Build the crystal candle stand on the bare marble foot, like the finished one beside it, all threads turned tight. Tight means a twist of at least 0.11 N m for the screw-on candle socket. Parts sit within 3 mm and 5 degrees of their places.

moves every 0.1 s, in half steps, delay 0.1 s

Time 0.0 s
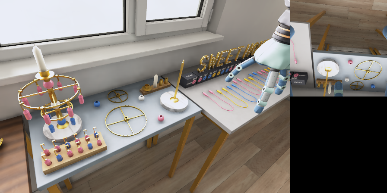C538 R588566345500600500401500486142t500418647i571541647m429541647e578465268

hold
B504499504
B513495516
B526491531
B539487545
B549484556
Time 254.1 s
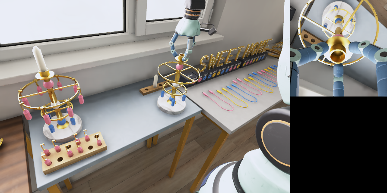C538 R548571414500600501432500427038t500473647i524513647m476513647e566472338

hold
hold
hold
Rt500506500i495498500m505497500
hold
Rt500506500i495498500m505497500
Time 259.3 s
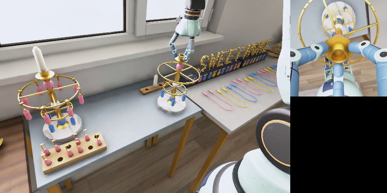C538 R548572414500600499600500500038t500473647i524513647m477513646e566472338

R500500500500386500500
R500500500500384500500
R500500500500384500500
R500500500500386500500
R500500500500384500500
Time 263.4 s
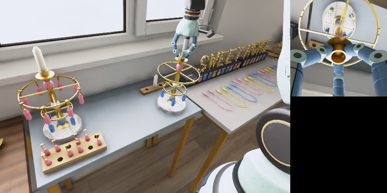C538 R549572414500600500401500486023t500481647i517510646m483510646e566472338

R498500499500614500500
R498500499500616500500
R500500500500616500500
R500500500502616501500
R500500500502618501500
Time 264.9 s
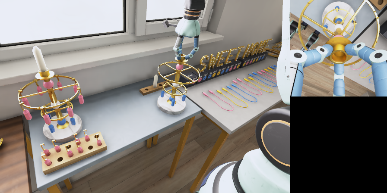C538 R548572414500600499582500557023t500481647i518510647m483511646e566472338

R500500500500560500500t500511496m510491494
R500500500502560501500
R501500498502560501500
R501500498500560500500
R500500500500560500500
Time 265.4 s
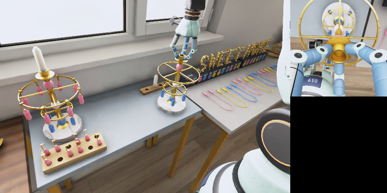C538 R548572414499600500600501503023t500481647i518509647m484511646e566472338

R500500500500560500500
R500500500500562500500t500511495i485494493m509490494
R500500500500562500500
R500500500500556500500
R500498500500544500500
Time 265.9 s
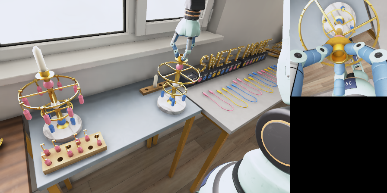C538 R548572414499600500586501450023t500481647i518508647m484511646e566472338

R501498498500528500500
R500500500500496500500i484496493m508488494
hold
hold
hold
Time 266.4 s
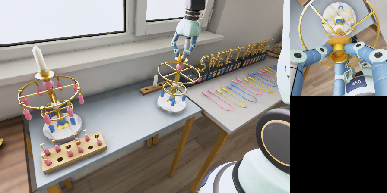C538 R548572414499600500584501446024t500481647i518508647m484511646e566472338

Ri484497493m508487494
hold
R500498500500504500500
R500498500499506497500
R500498500499506497500
R500498500500504500500t501511495i483498493m508486494
hold
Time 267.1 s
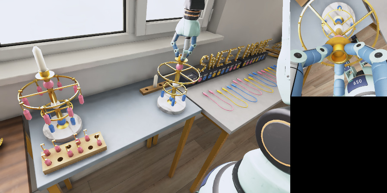C538 R548572414500600500582500443024t500481647i518509647m483511646e566472338

hold
hold
R501498498500506500500m510491494
R501498498500512500500t501512495i482496492m513490493
R501498498500512500500i481495492m514490493
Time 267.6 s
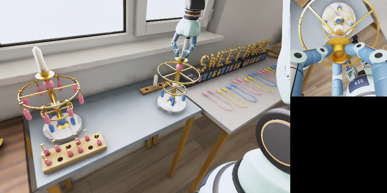C538 R548572414500600500580500440023t500481647i518509647m481508646e566472338

R500498500500510500500i481495491
Rm514490492
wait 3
R501498498
hold
Rt501512495i480496491m514491492
hold
hold
R501496498t500506497i490498496m507495496
R501494498t500499500i500499500m500499500
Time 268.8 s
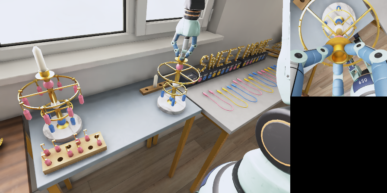C538 R548572414500600500577500437023t500482647i518509647m482509646e566472338

R501486498t500498500i502501500m498501500
R501474498500498500500t500496500i503503500m496502500
R495464494501482496500
R488458489502464494500t500497500m499501500
R482462483504444491500i500501500
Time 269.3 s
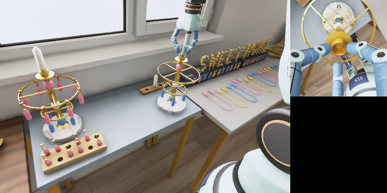C538 R547565413502600501585499448032t500477647i521511647m478511646e566471335

R479470478507428490500m501501500
R473478472507420493500
R467486470506420495500
R454504461505420496500
R440524454501418498500
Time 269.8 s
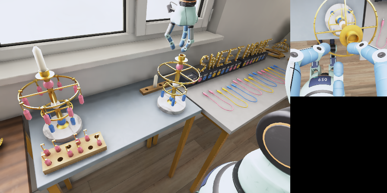C538 R539560405504599510598494517032t500476647i521512647m479512646e567467324

R429538448498418499500
R424546445496418499500
R422548444494420501500
R422550444494418501500
R422552444496418499500
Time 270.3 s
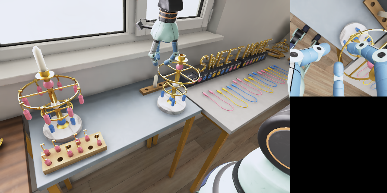C538 R519572390498600508558495581032t500476647i521512647m479512646e563467323

R426552445496418499500
R428552443497418498500
R429554444497418498500
R432556444498418499500
R435556443498418499500
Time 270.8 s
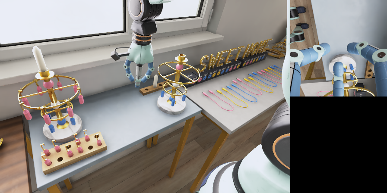C538 R499587375496600503484496599032t500476647i521512647m479512646e552471327

R436556444497420498500
R436558444497418498500
R438560442499418497500
R438558442501418498500
R440558442501418498500
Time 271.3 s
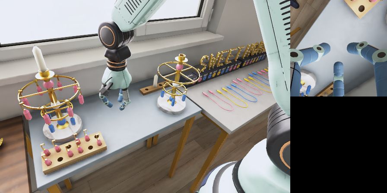C538 R482603359499600500420499560032t500476647i521512647m479512646e537479329

R443556446500422500500
R451548452500434500500
R458538462501446498500
R472528474500462500500
R484518484500478500500
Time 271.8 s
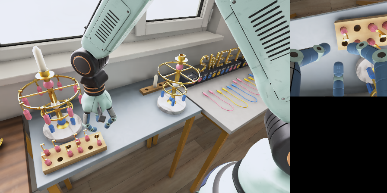C538 R470615347500600500400500506032t500476647i521512647m479512646e524487328

R493506493500488500500
R498502496
hold
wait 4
R499502502
hold
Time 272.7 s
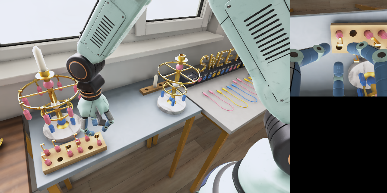C538 R469616346500600500400500501032t500476647i521512647m479512646e523488328

hold
hold
Rt500505500i496498500m496502501
Rm494504502
hold
Rm494504502
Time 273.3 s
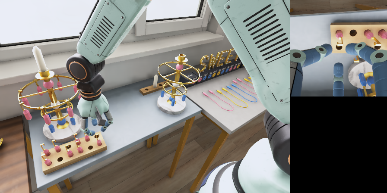C538 R469616346500600500400500501030t500481647i518510647m475515648e523488328

Rm494503501
Rm495503501
Ri499500500m495503501
Rm495503500
hold
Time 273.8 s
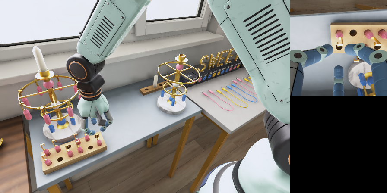C538 R469616346500600500400500501035t500481647i517510647m467519649e523488328

Rm496502500
Rm496502500
Rm496502500
R500502500m496502500
R498514499m496502500
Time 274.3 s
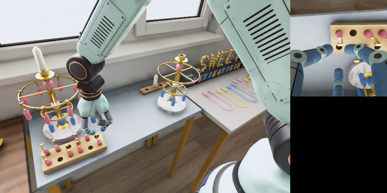C538 R469616346500600500400500501039t500481647i517510647m462522649e523488328

R497524498m496502500
R497530498m496502500
R498528499m497502499
R500518500m497502499
Rm497502499
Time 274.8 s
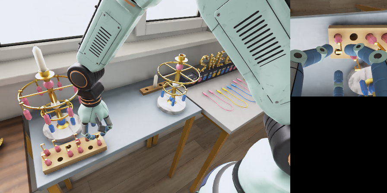C538 R469622346500600500400500501043t500481647i517510647m457525649e520492329

Rm496502499
Rm496503499
Rt500504500i498498500m496503499
Rm496503499
Rt500505499i497498500m496502499
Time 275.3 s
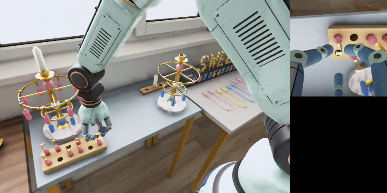C538 R469622346500600500400500501044t500484647i515509647m451528647e520492329

Ri497498500
Rt500502500i497498500
hold
Ri497499499
Ri497498498
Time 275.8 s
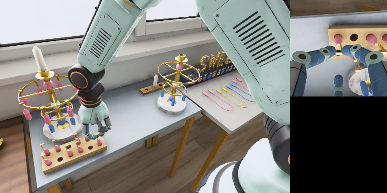C538 R469622346500600500400500501043t500486647i513507647m449530647e520492329

Rt500501499i497498498
Ri497498498
Ri497498498
Rt500502499
Ri498497499
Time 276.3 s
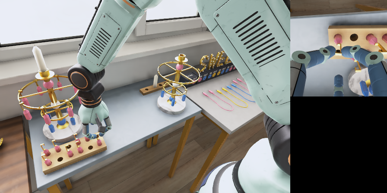C538 R469622346500600500400500501042t500486647i511507646m449530647e520492329

R500498500
R500488500
R503476499500498500500
R517462507500492500500
R535452517500484500500
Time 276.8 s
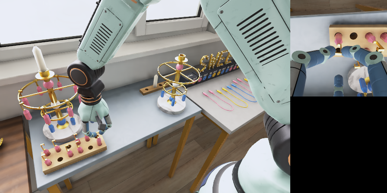C538 R470618347500600500400500499042t500486646i511507646m449530647e523489328

R566452531499468497500
R594460543501454496500
R605464548501450496500
R607464549501448496500
R610464549502448494500
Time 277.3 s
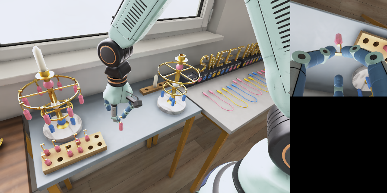C538 R494606358502600500408502460042t500486646i511507646m449530647e540477329

R611464550502448494500
R609464550502448497500
R610462552501446498500
R611464550501448498500
R611464550501452498500
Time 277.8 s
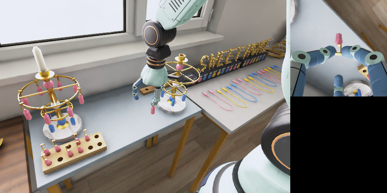C538 R524597371502600503438503421042t500486646i511507646m449530647e559469326

R610464552500456500500
R607468549498462499500
R595472546496468499500
R576476538497476501500
R552484526498484499500
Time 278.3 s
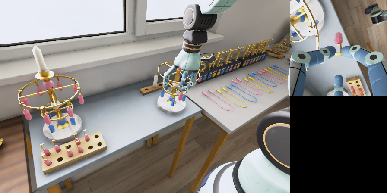C538 R550588383499600500467500405042t500486646i511507646m449530647e568466323

R530492516499490497500
R514496507
R505498503
R502500501
hold
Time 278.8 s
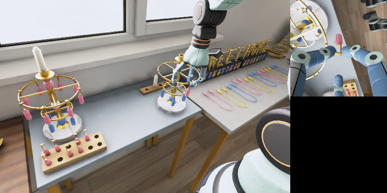C538 R554587386500600500472500404042t500486646i511507646m449530647e569466323

hold
R499500509499494502500
R496502519499488504500
R497508525499486504500
R498512520499488504500
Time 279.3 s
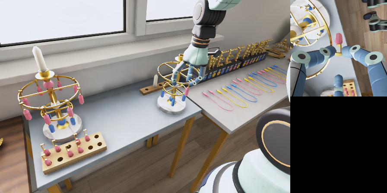C538 R553588389498600500478499402042t500486646i511507646m449530647e569467327

R498516513
R499516504
hold
hold
R500500500
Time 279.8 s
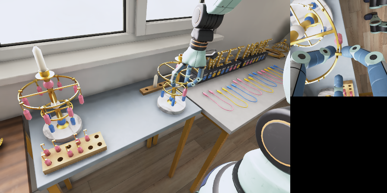C538 R553591390497600499481499402042t500486646i511507646m449530647e568468330

R500500500500498500500
hold
hold
Rt500496500i503501500
Rt500497499
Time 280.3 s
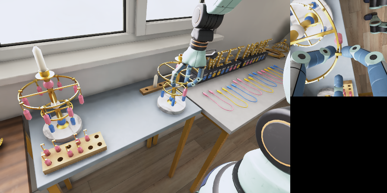C538 R553591390497600499482499402042t500485646i512507646m449530647e568468330

Rt500497499
Rt500497500i502502500
Rt500498501i503502500
hold
hold
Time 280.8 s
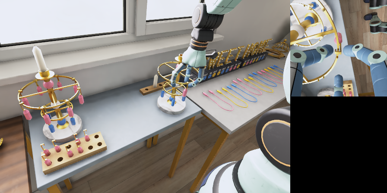C538 R553591390497600499482499402048t500481646i516509646m449530647e568468330

hold
hold
hold
hold
hold
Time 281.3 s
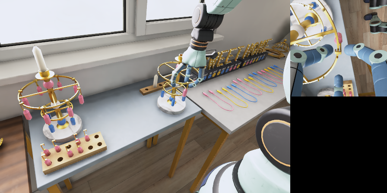C538 R553591390497600499482499402049t500481647i516510646m449530647e568468330

R500490500
R494478498500502500500
R470470487500506500500
R444468471499510502500
R421464460498516503500
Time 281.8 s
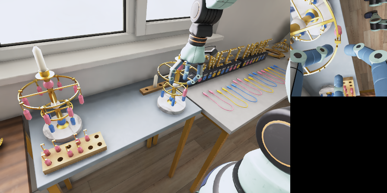C538 R547585387496600499478499403049t500481647i516510646m449530647e568466324

R405464454495520504500
R395470447495522504500
R393478443498522503500
R392490438497522501500
R393502434498524499500
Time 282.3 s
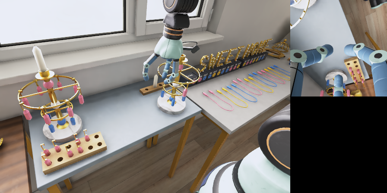C538 R520578373495600498459496409049t500481647i516510646m449530647e566465318

R395516430498524496500
R398526430499524494500
R398530430497526493500
R399530428497526493500
R401532429497524493500
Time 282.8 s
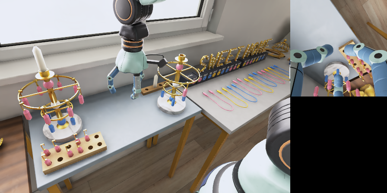C538 R493584354502600498439500421049t500481647i516510646m449530647e552469321

R401532429497524493500
R400532431497526493500
R400532431497526493500
R401532429495524494500
R402532430495526494500
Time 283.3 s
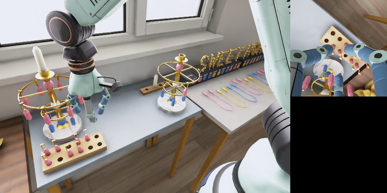C538 R467592335509599495423504437049t500481647i516510646m449530647e530480320

R401538436498530496500
R402546445498536499500
R405558461502546504500
R412568480506556509500
R426570498509556511500
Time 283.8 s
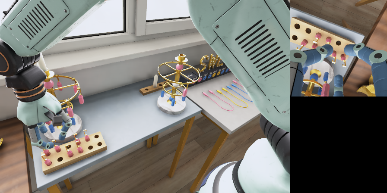C538 R441605322507600493404505471049t500481647i516510646m449530647e509498316

R446560511512550511500
R467542513510536510500
R480528508505522506500
R491514506503510502500
R497506505502504501500
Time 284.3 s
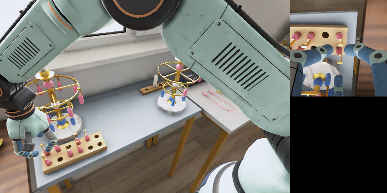C538 R432616324501600499400501500049t500481647i516510646m449530647e503506316

hold
R500500500
hold
hold
R500512500502502501500
R498526499
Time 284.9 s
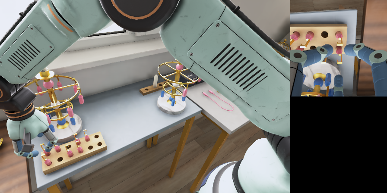C538 R431617324500600500400500501049t500481647i516510646m449530647e503506316

R498532499
R498528499
R500516500
R500506500
hold
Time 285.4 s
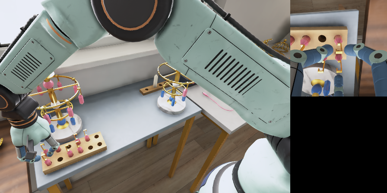C538 R431622324500600500400500502049t500481647i516510646m449530647e501509316

hold
Rt500504500i498498500
hold
Rt500504500i497498500
Rt500503500i497499500
Ri497499500
Rt500501500i498499500
